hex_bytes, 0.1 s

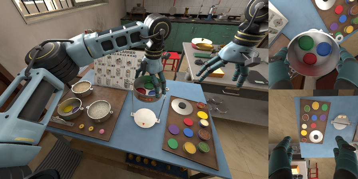R 325 248 318, 0 100 0, -97 0 23, 112, tips 19 -66 131, 19 66 131, -19 66 131, -19 -66 131. L 66 303 347, 0 100 0, 56 0 -83, 112, tips 19 71 127, 19 -71 128, -19 -72 127, -19 74 126. Base. Head 14 44. Camera 587, 0 69 72, 100 0 0

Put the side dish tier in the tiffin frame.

80080080080080080000080080080080080080080080080080080080080D8038927F47F6800000800800800800800800800800800800800800800800800800800
